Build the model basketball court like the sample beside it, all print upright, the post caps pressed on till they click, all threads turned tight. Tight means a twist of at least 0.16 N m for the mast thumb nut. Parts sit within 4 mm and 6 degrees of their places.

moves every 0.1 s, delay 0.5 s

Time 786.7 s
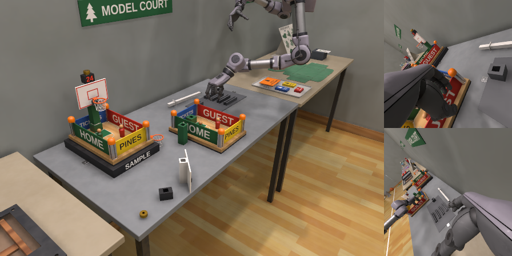C529 R577586764533548419410543489096t515488623i526605624m505606625r484606622l460602603e664572808 L528657615495599488595508529033t515477624i523429626m505430625r489460566l473462560e634598610

L476506536497518500500
L476506536497518500500
L476506537497519499500
L476507537498519499500
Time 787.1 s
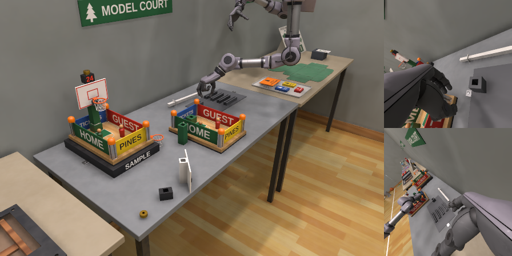C529 R578586764533548419410543489096t515488623i526605624m505606625r484606622l460602603e664572808 L518660630493599486600508502033t515477624i523429626m505430625r489460566l473462560e626602623

L476507537498519500500
L476506536497519500500
L477506536497518499500
L476508536497518500500
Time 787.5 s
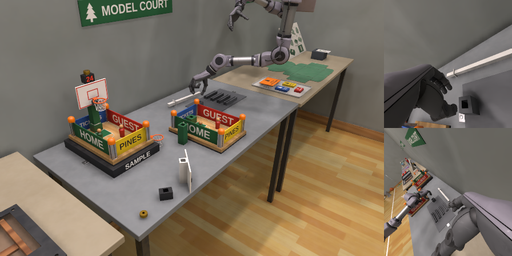C529 R577586764533548419410543489096t515488623i526605624m505606625r484606622l460602603e664572808 L507663646489598483596506474033t515477624i523429626m505430625r489460566l473462560e615603634

L480511532498516500500
L488514520499511500500
L495515508
L500511501
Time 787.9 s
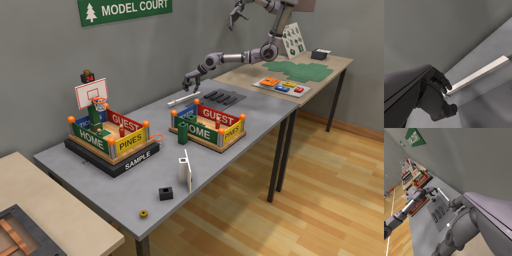C529 R578586764533548419410543489096t515488623i526605624m505606625r484606622l460602603e664572808 L496666661485597483586504448033t515477624i523429626m505430625r489460566l473462560e603602643

L500505500
L499501500500500500500
L500500499
hold
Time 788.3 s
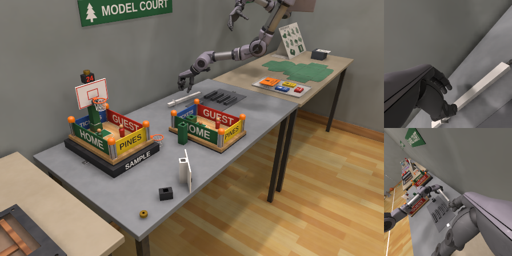C529 R577586764533548419410543489096t515488623i526605624m505606625r484606622l460602603e664572808 L489671672482597483574502433033t515477624i523429626m505430625r489460566l473462560e589598650

hold
hold
L500506500
L501512500
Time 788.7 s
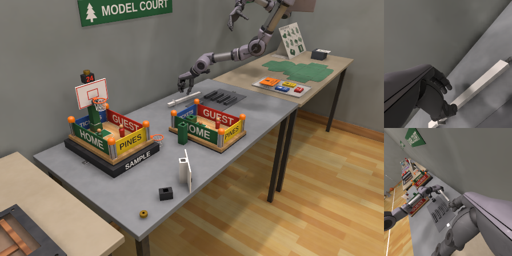C529 R577586764533548419410543489096t515488623i526605624m505606625r484606622l460602603e664572808 L489673672482597483574502433033t515477624i523429626m505430625r489460566l473462560e588597651

L501517500
L501520500501500500500t500499500i500503500m500502500
L500519500t500496500i500505500m500505500
L500514500
L500508501t500496500m500503500
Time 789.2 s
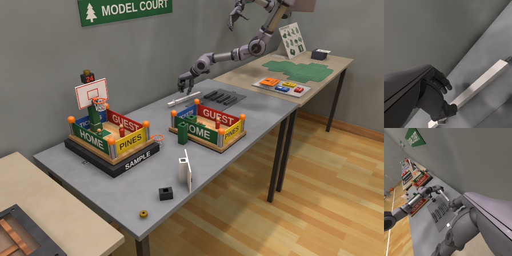C529 R577586764533548419410543489096t515488623i526605624m505606625r484606622l460602603e664572808 L489674672482597483574502433033t515477624i523429626m505430625r489460566l473462560e587597651

Lt500495499i500504499m500503499l500500499
Lt500501500i500500499m500500499l500501500
Lt500498500i500501500m500501500
Lt500498501i500504501m500504501
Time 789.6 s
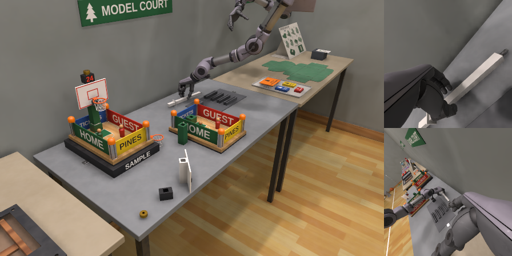C529 R578586764533548419410543489096t515488623i526605624m505606625r484606622l460602603e664572808 L489681672482597484574502433030t515476624i522431626m505431625r489460566l473462560e583595652

Li500503501m500504501
Lt500496500i499505500m500505500l500499500
Lt500495500i499507500m500506500
Lt500499500m500501500
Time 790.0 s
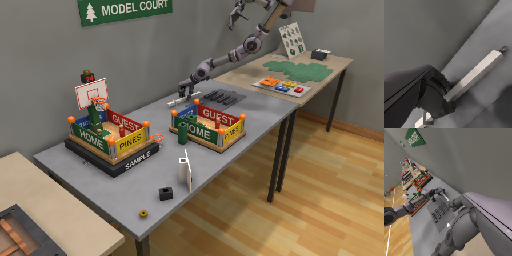C529 R577586764533548419410543489096t515488623i526605624m505606625r484606622l460602603e664572808 L489683673482597484574502433022t515472624i522435625m505435624r489460566l473463559e582594652

Lt501494498i500504498m500503498
Lt502483494i500507496m500506496r500500498l500500498
Lt503473490i499510495m500510495r500500497
Lt503473490i499512495m500511495l500500497
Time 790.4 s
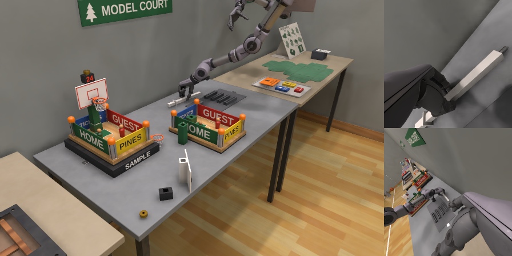C529 R577586764533548419410543489096t515488623i526605624m505606625r484606622l460602603e664572808 L489683673482597484574502433016t515470625i522439626m505439626r489460566l473463560e582594652

L499498500t503475491i499513495r500500497
L500491500r500500497l500500498
L499482500l500500498
L497472500498501501500r500500497l500500498
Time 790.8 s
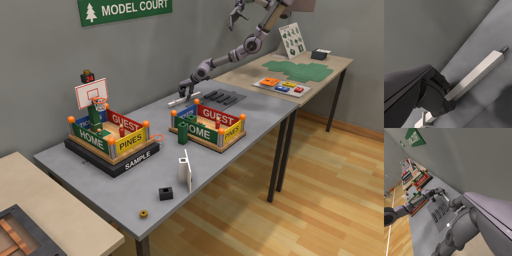C529 R577586764533548419410543489096t515488623i526605624m505606625r484606622l460602603e664572808 L489683672483597484574502433013t515469624i522441625m505440625r489460565l473462559e582594652

L492464499496502502500
L482460499493504506500r500499497l500499498
L473461498490506510500
L468462498488507511500
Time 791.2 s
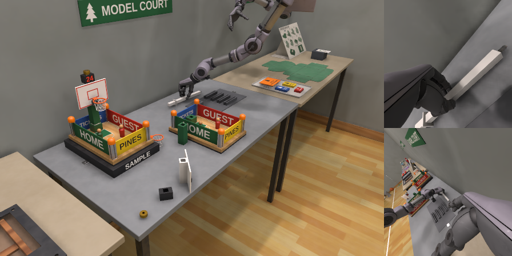C529 R577586764533548419410543489096t515488623i526605624m505606625r484606622l460602603e664572808 L489681672482597484574502433012t515468624i522440625m505440625r489460561l473462556e583595652

L467462498486507512500r500499499l500499498
L469465495485507511500
L473468492485506510500
L479473486484505509500r500499499l500499499
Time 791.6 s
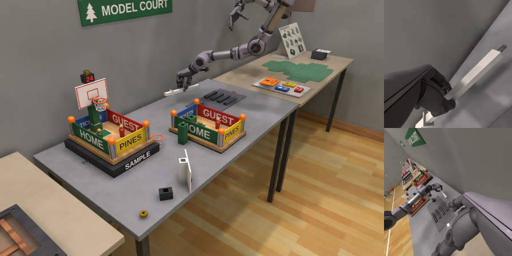C529 R578586764533548419410543489096t515488623i526605624m505606625r484606622l460602603e664572808 L484666672476594477571501430012t515468624i522440625m505440625r488459558l473462554e587597651

L483476482483505508500
L486479480482505507500
L486479479482504507500
L487480478482504506500
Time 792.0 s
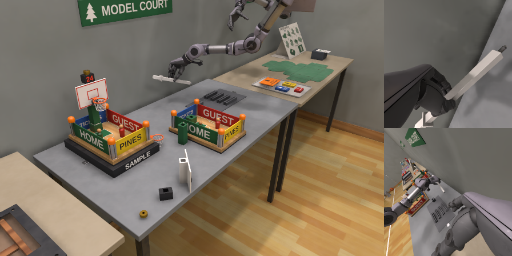C529 R577586764533548419410543489096t515488623i526605624m505606625r484606622l460602603e664572808 L470650669459583462563497423012t515468624i522440625m505440625r488458557l472460552e582594654

L489481477482504506500
L492483476481504505500
L496486476481503504500
L498488475481503502500
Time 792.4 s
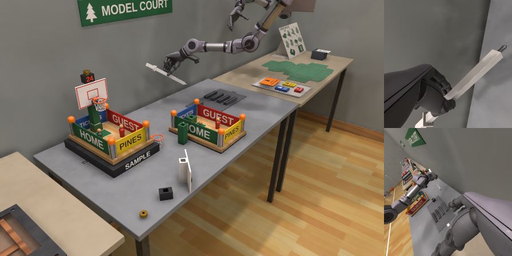C529 R577586764533548419410543489096t515488623i526605624m505606625r484606622l460602603e664572808 L462640661447566447559483421012t515468624i522440625m505440625r488457556l472460551e579592654

L499489474480502502500
L500490474480502502500
L500491474481502502500
L500490473481503502500
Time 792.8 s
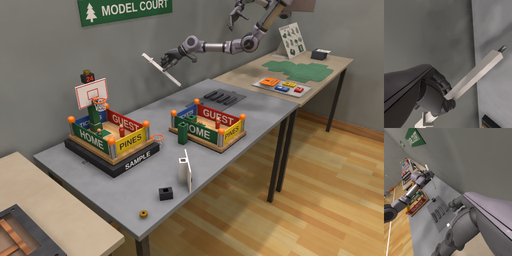C529 R577586764533548419410543489096t515488623i526605624m505606625r484606622l460602603e664572808 L458631651439546435556467424012t515468624i522440625m505440625r488457556l472460551e577592651

L501490474481503501500
L503491476481502501500
L504492477481502500500
L505493478480502499500
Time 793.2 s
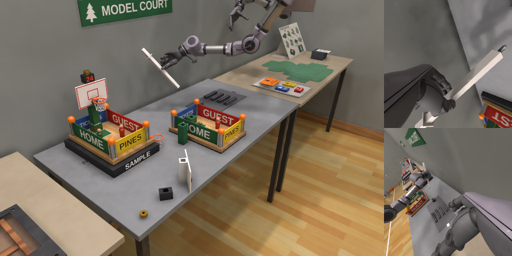C529 R578586764533548419410543489096t515488623i526605624m505606625r484606622l460602603e664572808 L458626639436525427554447435012t515468624i522440625m505440625r488457556l472460551e578593648

L506494477480502499500
L507495479481501499500
L507494479481501499500
L507495479481502499500
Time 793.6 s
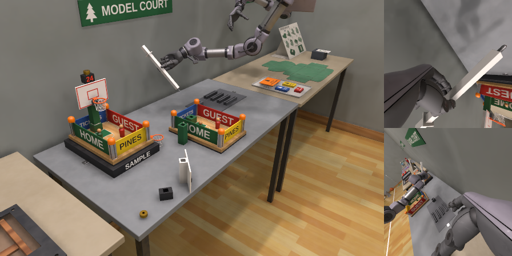C529 R578586764533548419410543489096t515488623i526605624m505606625r484606622l460602603e664572808 L459621629433503426553432449012t515468624i522440625m505440625r488457556l472460551e580595642

L508495479481502498500
L508495479481502498500
L508494480480502499500
L508496481481502499500
